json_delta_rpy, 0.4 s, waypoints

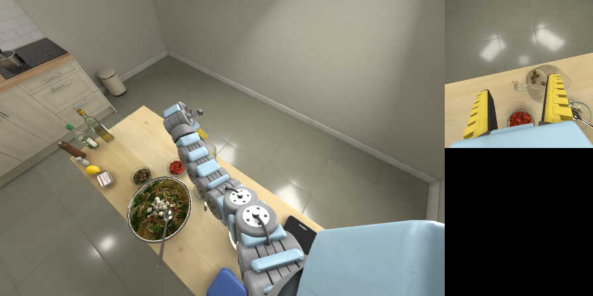R 532 -535 227, -15 -27 -95, -95 31 6, 92. Base. Camera 240 -64 968, 15 -49 -86, -96 -29 0

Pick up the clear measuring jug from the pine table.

{"arm": {"position": {"x": 18.1, "y": 28.2, "z": -17.5}, "rotation": {"roll": -4.3, "pitch": 3.0, "yaw": 0.5}}, "base": {"forward": 0.1, "left": 0.1, "turn_left": 0.0}}
